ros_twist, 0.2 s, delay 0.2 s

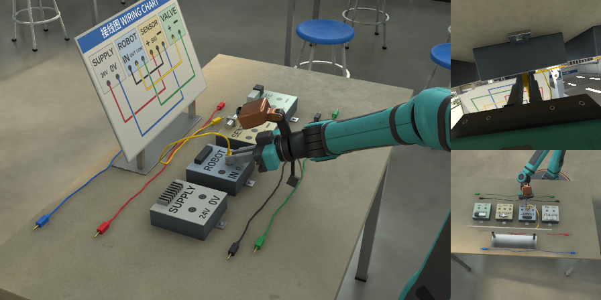R 545 -180 64, 91 21 -36, -22 98 0, 12. Camera 40 865 835, 38 -75 -54, -89 -45 1

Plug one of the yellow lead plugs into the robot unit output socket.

twist: {linear: {x: 0.000, y: 0.000, z: 0.000}, angular: {x: 0.00, y: 0.00, z: 0.00}}
gripper: {position: 0.022}
